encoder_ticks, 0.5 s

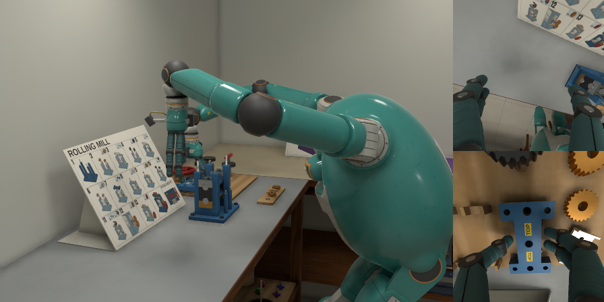R joints 112 72 -93 85 -79 75 51, 578 -304 836, 0 0 -100, -96 26 0, 50, tips 0 -34 145, 12 33 147, -12 33 146. L joints 122 71 -72 90 -74 102 -41, 536 230 1029, 0 0 -100, 0 -100 0, 126, tips 0 75 145, 12 -74 147, -12 -74 147. Torso joints 393. Base. Camera 313 1592 1369, 7 -97 -22, -100 -7 -1
3318,2862,986,3011,1153,2901,2625,50,0,-34,145,12,33,147,-12,33,146,3437,2851,1224,3069,1207,3211,1580,126,0,75,145,12,-74,147,-12,-74,147,393,0,0,2048

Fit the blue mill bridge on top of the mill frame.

3318,2863,985,3012,1153,2901,2626,18,0,7,129,12,-1,136,-12,-1,136,3437,2851,1224,3069,1207,3211,1580,126,0,75,145,12,-74,147,-12,-74,147,393,0,0,2048
